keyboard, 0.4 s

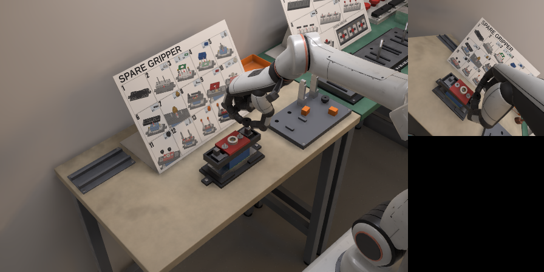R 84 808 937, 1 100 0, -81 1 59, 10, tips 25 44 154, 25 86 156, 9 64 89, -14 61 79, -31 59 72. Base. Camera 942, -3 67 74, 100 4 0

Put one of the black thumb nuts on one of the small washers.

> a52 r1 s28 i1 e10 j1 x10
